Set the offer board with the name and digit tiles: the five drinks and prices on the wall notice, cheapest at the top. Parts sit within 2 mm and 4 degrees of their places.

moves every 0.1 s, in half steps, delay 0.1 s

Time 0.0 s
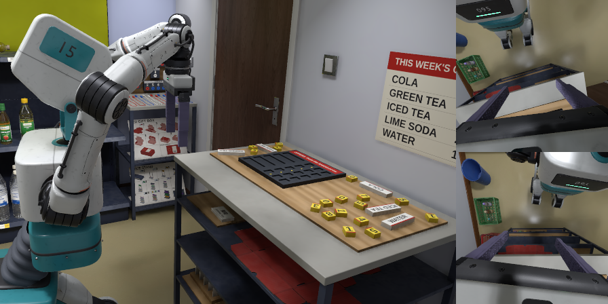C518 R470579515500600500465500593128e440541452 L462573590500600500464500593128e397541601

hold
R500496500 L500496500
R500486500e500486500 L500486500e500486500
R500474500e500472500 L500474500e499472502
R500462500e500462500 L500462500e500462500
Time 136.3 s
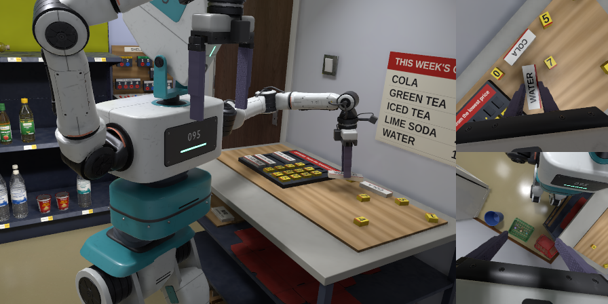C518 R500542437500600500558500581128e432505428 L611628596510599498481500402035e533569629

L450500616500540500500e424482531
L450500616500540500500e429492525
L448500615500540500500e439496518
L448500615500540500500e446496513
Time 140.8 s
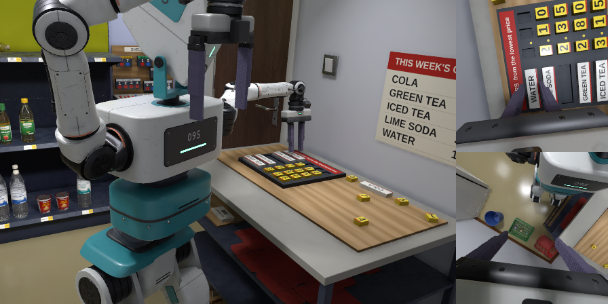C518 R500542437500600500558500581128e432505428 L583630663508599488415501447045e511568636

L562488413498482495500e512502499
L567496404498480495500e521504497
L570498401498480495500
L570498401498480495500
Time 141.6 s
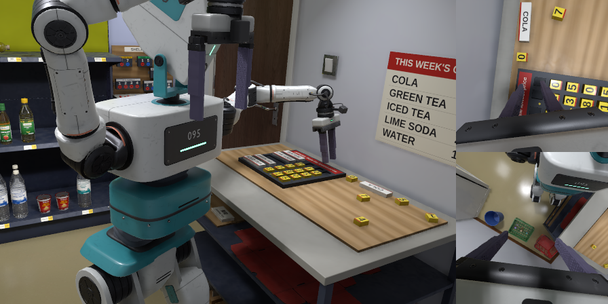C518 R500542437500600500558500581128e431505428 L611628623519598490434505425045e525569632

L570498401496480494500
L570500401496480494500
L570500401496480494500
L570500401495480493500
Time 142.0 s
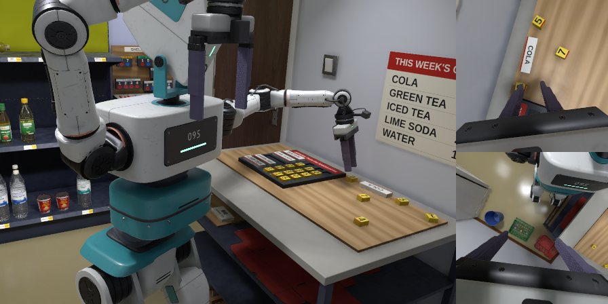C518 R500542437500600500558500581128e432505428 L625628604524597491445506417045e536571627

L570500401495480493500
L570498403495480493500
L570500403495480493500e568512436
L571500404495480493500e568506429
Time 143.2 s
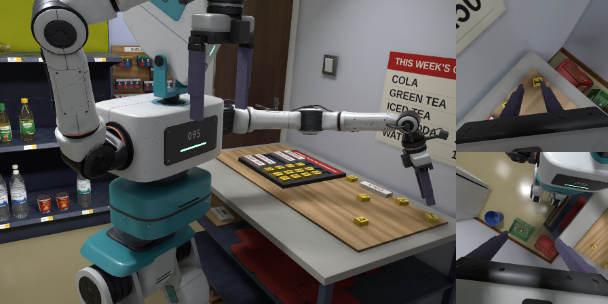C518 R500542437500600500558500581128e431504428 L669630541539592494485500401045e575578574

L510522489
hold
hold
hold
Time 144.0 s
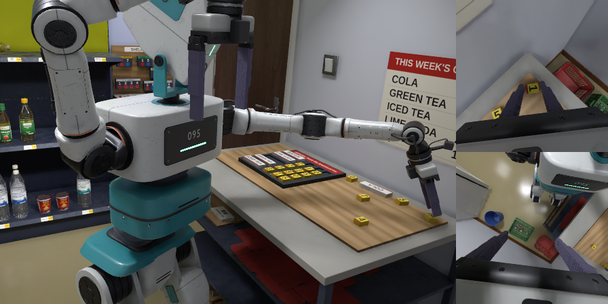C518 R500542437500600500558500581128e431504428 L671636539540591495487500401045e575579572

L500514500498500499460
L499506502500500500460
L500502500500500500460
L500502500500500500490
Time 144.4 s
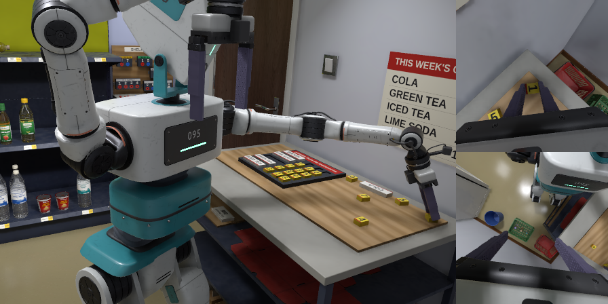C518 R500542437500600500558500581128e431504427 L671640539541591494487499401035e575581573

L500502500500500500490
L500502500500500500490
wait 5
L500482500
L499464502
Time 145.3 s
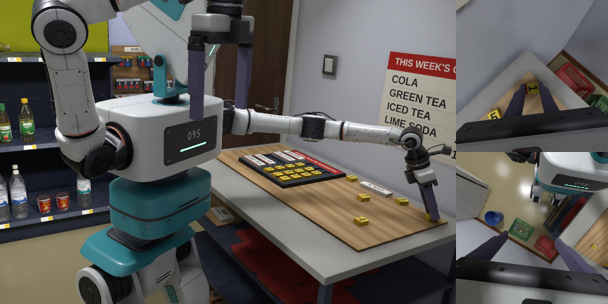C518 R500542437500600500558500581128e431504427 L671639539541591494487499401035e575581573

L490452515499492502500
L477456531497482505500
L461466554495470511500
L448474572491460513500
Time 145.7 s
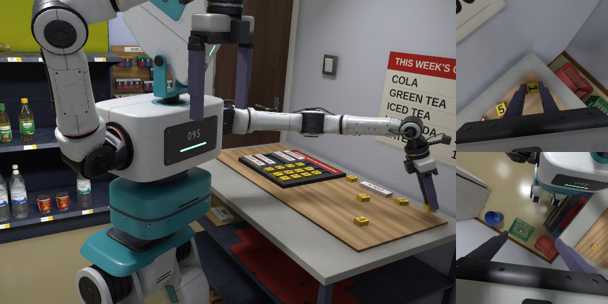C518 R500542437500600500558500581128e431504427 L669631542540592496494498400035e574578576

L435486588490450515500
L429496596492444516500
L427500600494442517500
L425500599496442516500
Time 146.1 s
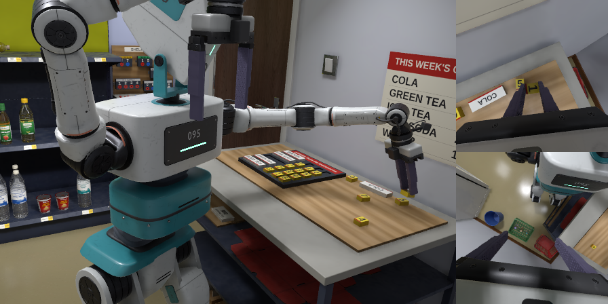C518 R500542437500600500558500581128e431504427 L656627560531595502529493405035e569577592

L425502599497442514500
L428502598500440513500
L427502600501440512500
L428500598504440511500
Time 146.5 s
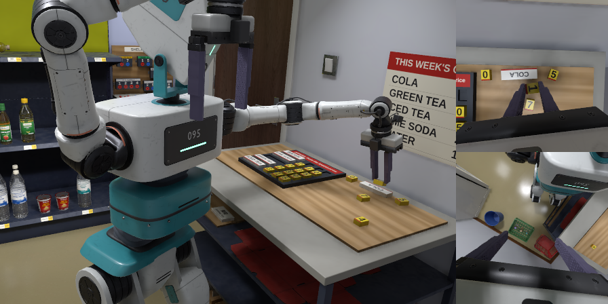C518 R500542437500600500558500581128e431504427 L640627582518598511568496427035e561576606

L428500598504440509500
L428502598507442508500
L428500598509442505500
L428500598512440504500
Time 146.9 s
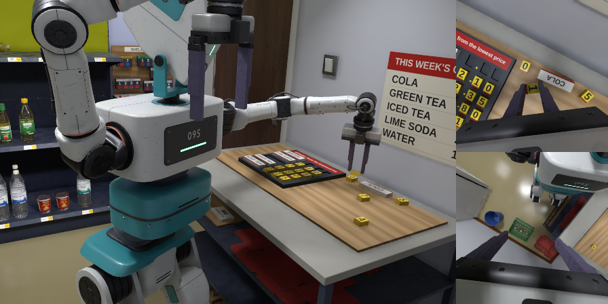C518 R500542437500600500558500581128e431504427 L622628606504598521595503468035e548573619

L427500600512440504500
L428502598513442502500e455494535
L428500598515444501500
L429502596518446500500
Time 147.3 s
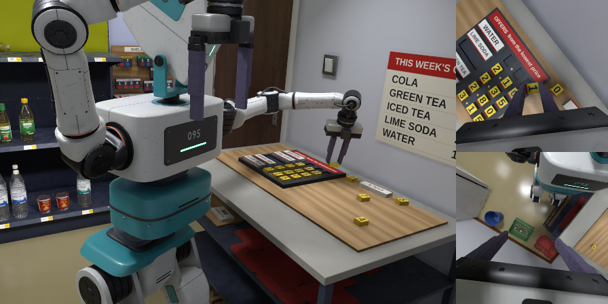C518 R500542437500600500558500581128e432505428 L606628627491595529599505513035e538572626

L437506585518452500500
L449512569514460498500
L466518545510474498500
L480522526507486499500
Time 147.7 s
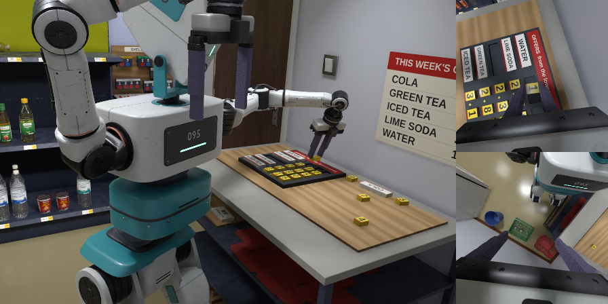C518 R500542437500600500558500581128e432505428 L594629643482592534590501543035e532570630

L493514510
L498504504500498500500
L500500500
hold
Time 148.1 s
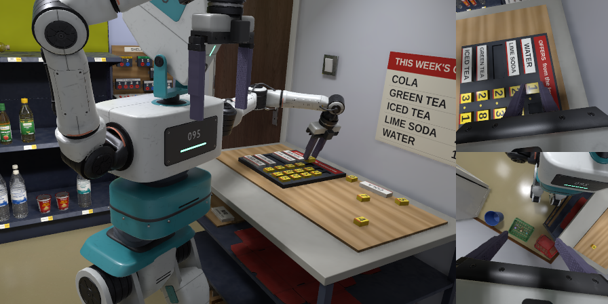C518 R500542437500600500558500581128e432505428 L592632647480591536587500549035e530569630

hold
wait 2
L501500498
hold
hold
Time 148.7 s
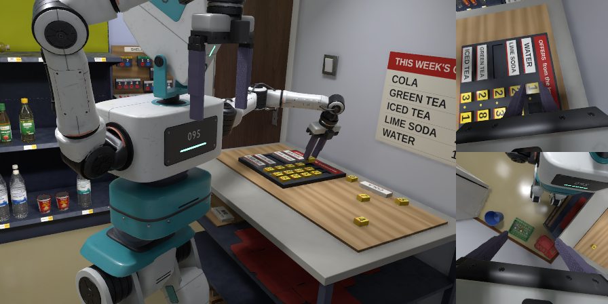C518 R500542437500600500558500581128e432505428 L592632646480591536587500549035e530569630

hold
L500508500
L497516501
L497518501
L498516499
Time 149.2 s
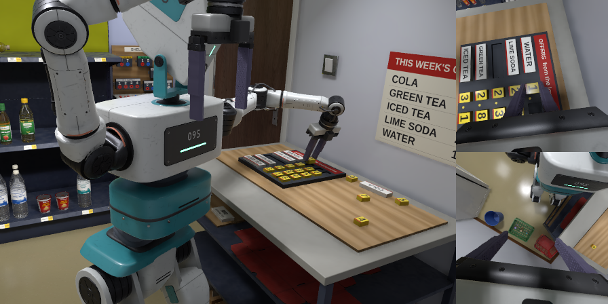C518 R500542437500600500558500581128e432505428 L592634646480591536587500549035e530569630

L501514498
L500514500
hold
hold
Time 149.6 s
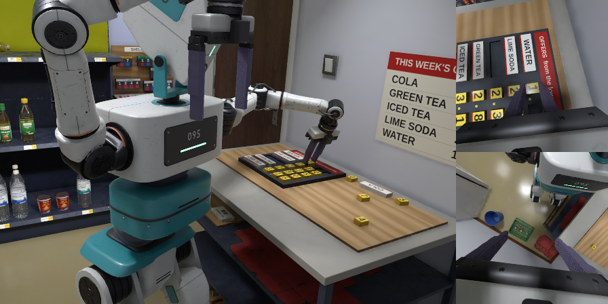C518 R500542437500600500558500581128e432505428 L591637646480591536587500549035e530569630

hold
hold
L500502500500500500510
L500502500500500500505
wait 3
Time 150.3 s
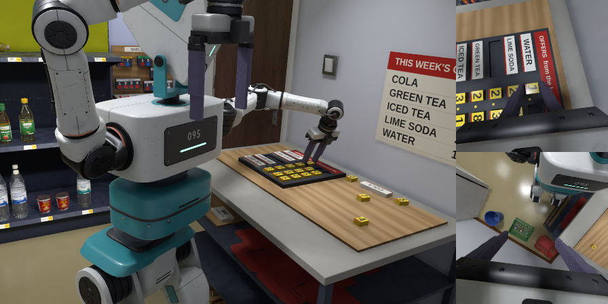C518 R500542437500600500558500581128e432505428 L591637646480591536587500549039e530569630

hold
hold
hold
L502484501e502510501
L503468499500502500500e502510501
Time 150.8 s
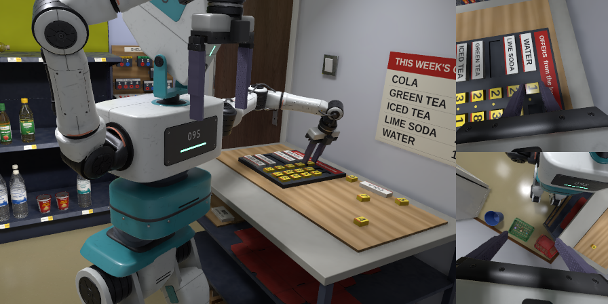C518 R500542437500600500558500581128e432505428 L591637646480591536587500549040e530569630

L512464486497508501500e506502496
L523468472495518502500
L541474451489532504500
L558480435485544503500
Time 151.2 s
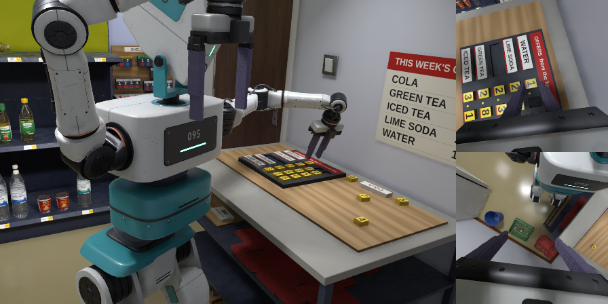C518 R500542437500600500558500581128e432505428 L597629640484593534593503537040e533570629

L569490421485552503500
L574498412485558503500
L577500411486560502500
L577500411487560500500
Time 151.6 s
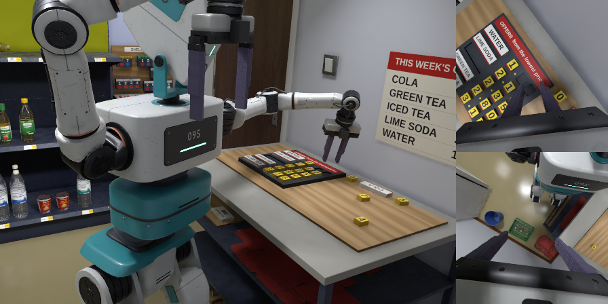C518 R500542437500600500558500581128e432505428 L612628622494596527600507495040e544573622

L578500409490562497500
L578500409491562495500
L577500411493562496500
L576502413496562495500e543504455
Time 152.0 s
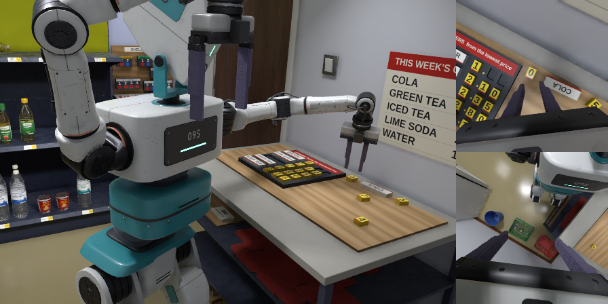C518 R500542437500600500558500581128e432505428 L629628603507598520586504450040e555575613

L577502411496562494500e541500454
L577500411497562492500
L577500411500562491500
L576502413503562490500
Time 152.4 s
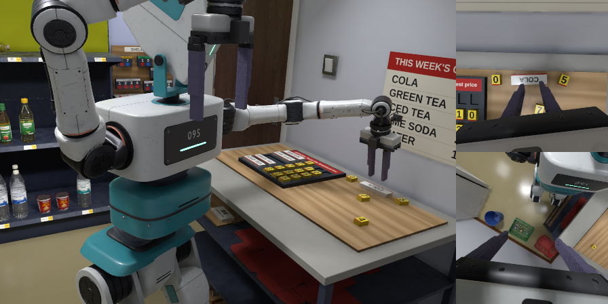C518 R500542437500600500558500581128e431504427 L644628586518598513559500419040e562576605

L566510424504554488500
L553518440503542490500
L536528460504528493500
L522532475502518496500
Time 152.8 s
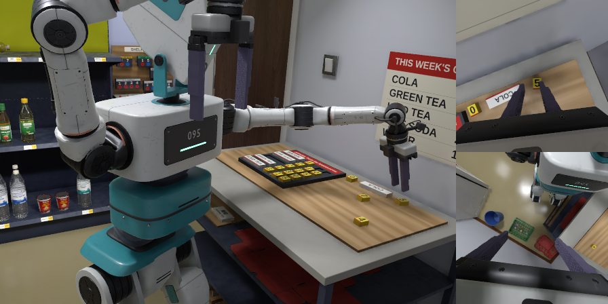C518 R500542437500600500558500581128e431504427 L658632569528596507525500403040e569578591

L510520489501508498500
L501506498
hold
L499500502
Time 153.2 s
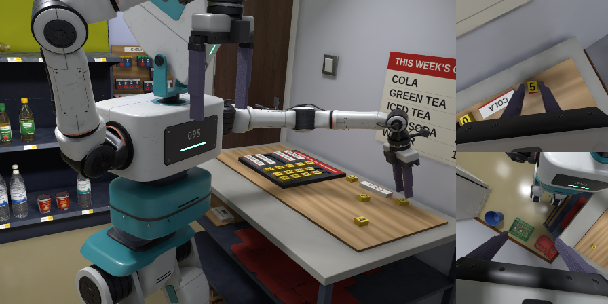C518 R500542437500600500558500581128e431504427 L659634568529596506521500402040e570578590

hold
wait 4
L500512500
L501524498
L499528497
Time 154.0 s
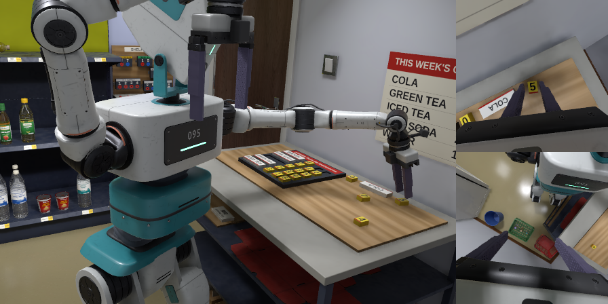C518 R500542437500600500558500581128e431504427 L659635568529596506521500402040e569579591

L498524499500500500460
L500514500
L500506500
L500502500
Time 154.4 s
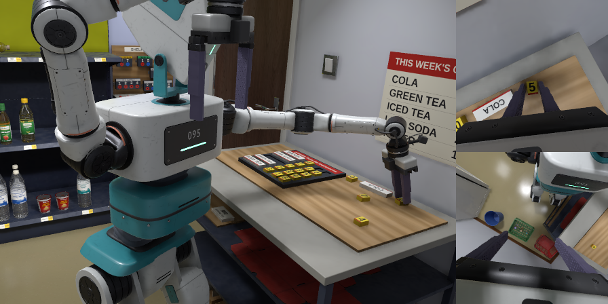C518 R500542437500600500558500581128e431504427 L659640568529596506521500402027e569580591

hold
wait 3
L500482500
L499464502
L489454512
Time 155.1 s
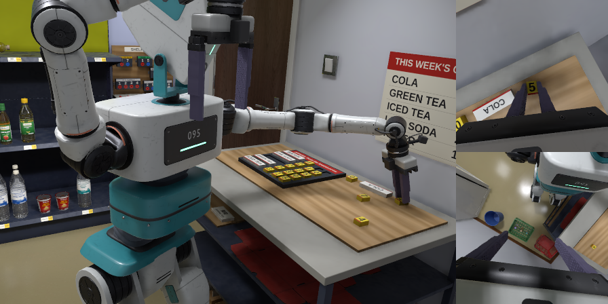C518 R500542437500600500558500581128e431504427 L659639568529596506521500402027e569580591

L475456528500496500500
L459466546500494500500
L446476562500492500500
L432488576499490502500
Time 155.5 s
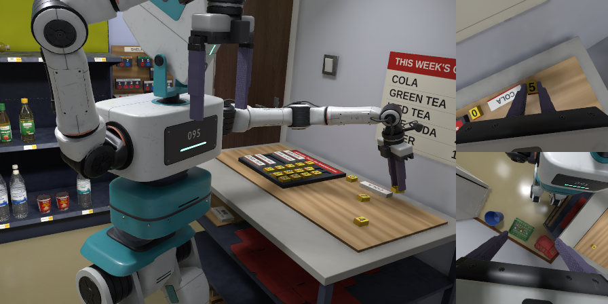C518 R500542437500600500558500581128e431504427 L653630574529595507523500403027e566577598

L424496583499488502500
L422500586499488502500
L422500586499490502500
L422500586499490502500e421480563
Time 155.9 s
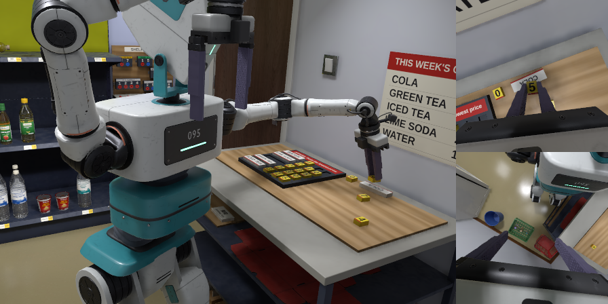C518 R500542437500600500558500581128e431504427 L638628591529595510532500405027e551574617

L423500584499488502500e417486557
L423500584499488502500
L425500585499488502500
L422502586501488503500
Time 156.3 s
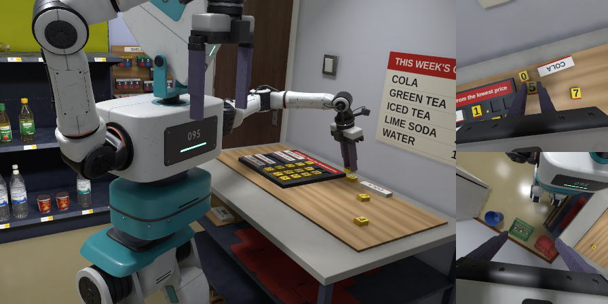C518 R500542437500600500558500581128e432505428 L619628612528595511540499408027e528569631

L426502584502488501500
L435506575500490500500e423490519
L448512559500492500500e437498513
L464518540e458502508
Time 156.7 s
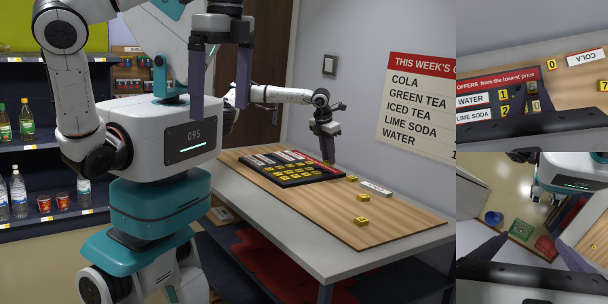C518 R500542437500600500558500581128e432505428 L605629628527595514547500412027e514567635

L479520523
L490514511
L499506502500498500500
hold
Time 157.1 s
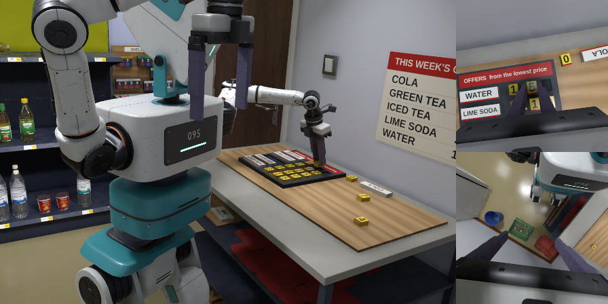C518 R500542437500600500558500581128e431504428 L600632634526595514549500413027e508567636

hold
L500506500
L498514499
L498518499
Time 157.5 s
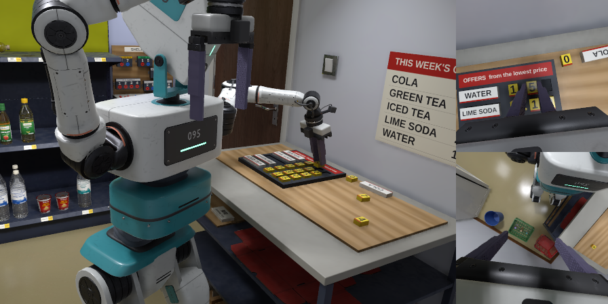C518 R500542437500600500558500581128e431504428 L600633633526595515549500413027e508567636

L499516502
L499514502
L500512500
L500508500
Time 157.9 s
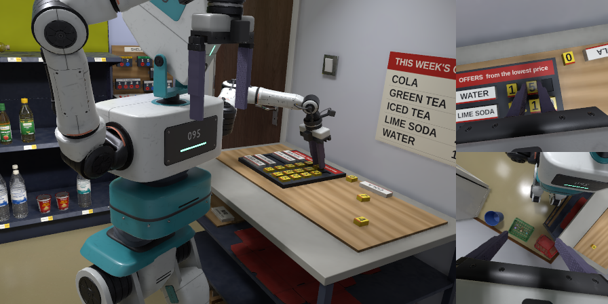C518 R500542437500600500558500581128e431504428 L600637633526595515549500413027e508567636

hold
hold
L500502500500500500510
L500502500500500500505
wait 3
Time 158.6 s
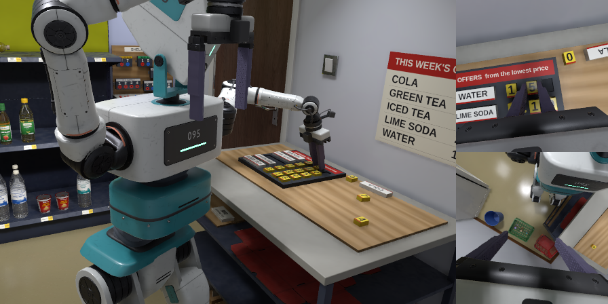C518 R500542437500600500558500581128e431504428 L600638633526595515550500413032e508567636

hold
hold
hold
L500484500
L503468499500500500505
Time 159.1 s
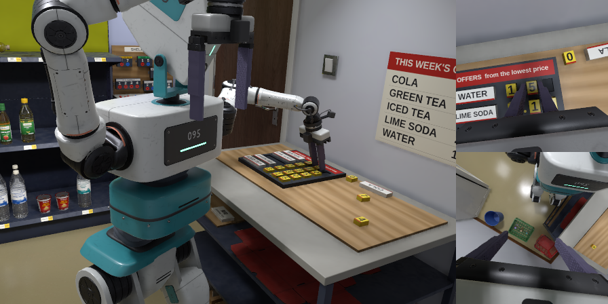C518 R500542437500600500558500581128e431504428 L600638633526595515550500413032e508567636

L513464493
L529468483500498500500
L550474472500496500500
L566482462500494500500e575514484
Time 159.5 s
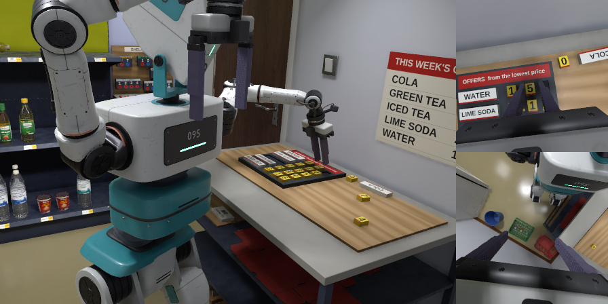C518 R500542437500600500558500581128e431504428 L604630631526595515550500414037e515566635

L579490455500494500500e589518476
L584498453500494500500e593514467
L575510458500494500500e583516466
L563516465
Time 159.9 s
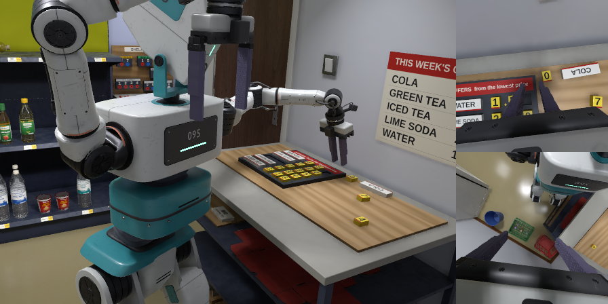C518 R500542437500600500558500581128e431505428 L619628623525596515554500416037e529569631

L541524476501498498500
L522530487
L510520494
hold
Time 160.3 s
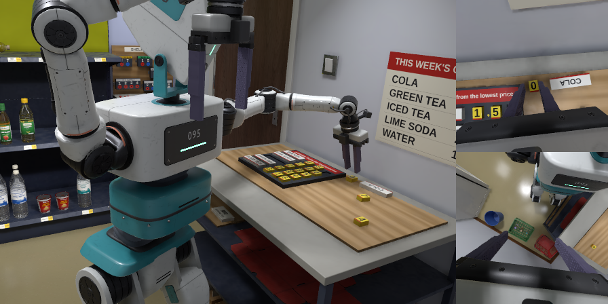C518 R500542437500600500558500581128e431504427 L629634617524596516555500417037e540572625

L500500500
hold
L500502500
L500512500500498500500
L500524500
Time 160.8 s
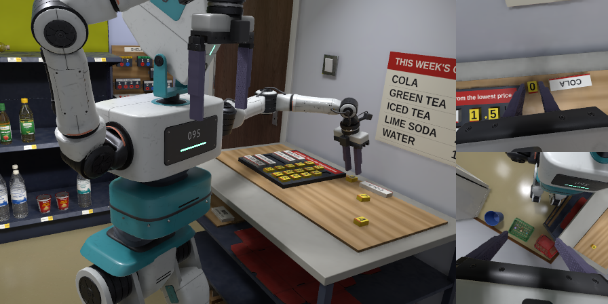C518 R500542437500600500558500581128e431504427 L629635617525595516556500417037e540572625

L501526498
L500524500500500500463
L500514500
L500506500
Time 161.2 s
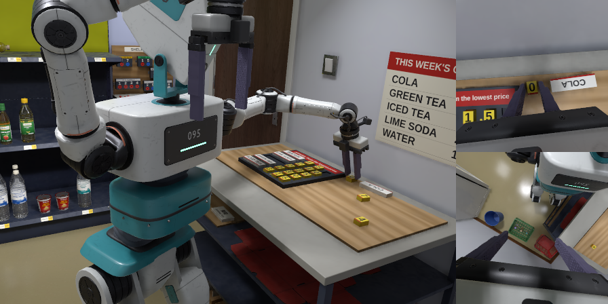C518 R500542437500600500558500581128e431504427 L629640617525595517556500417037e540572625

L500502500
hold
hold
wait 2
L500482500
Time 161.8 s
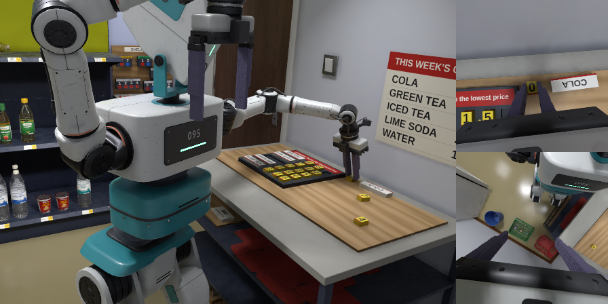C518 R500542437500600500558500581128e431504427 L629640617525595517556500417027e540572625

L497462501
L484454505
L465458511499504502500
L442466517499506502500
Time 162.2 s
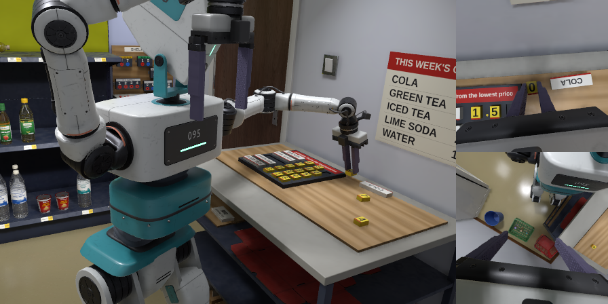C518 R500542437500600500558500581128e431504427 L627633617525595517556500417027e539571626

L423476524500508500500e424484535
L418492524500508500500e418486533
L427508521499506502500e425490525
L448520514499504502500e450496515
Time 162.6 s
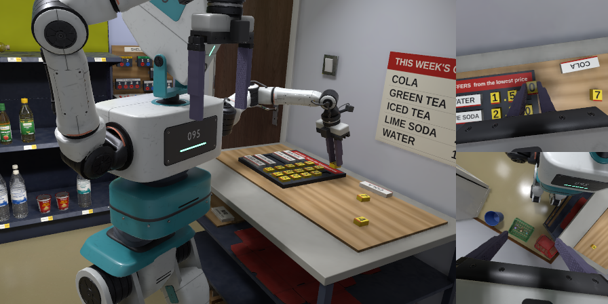C518 R500542437500600500558500581128e432505428 L611629622526595515551500414027e523568633

L469524509
L487516503500502500500
hold
hold
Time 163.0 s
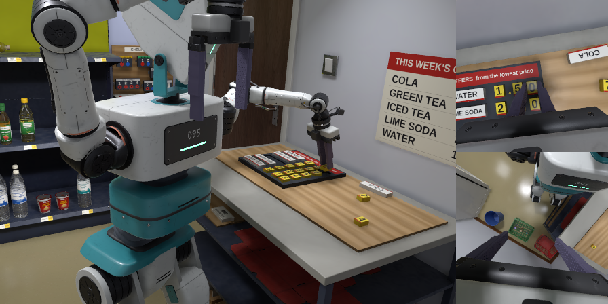C518 R500542437500600500558500581128e431504427 L605633624526595515549500413027e515567635

hold
L502508501
L502514501
L502516501
L500516500
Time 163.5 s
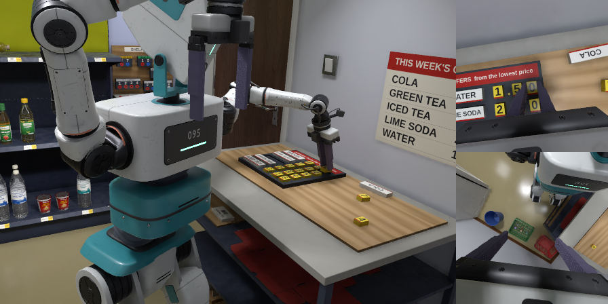C518 R500542437500600500558500581128e431504427 L605635624526595515549500413027e516567635

L500516500
L500512500
L500508500
hold
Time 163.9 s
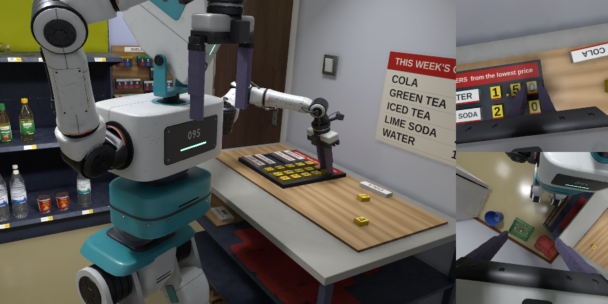C518 R500542437500600500558500581128e431504427 L605638624526595515550500413027e516567635

hold
L500500500500500500510
L500500500500500500505
hold
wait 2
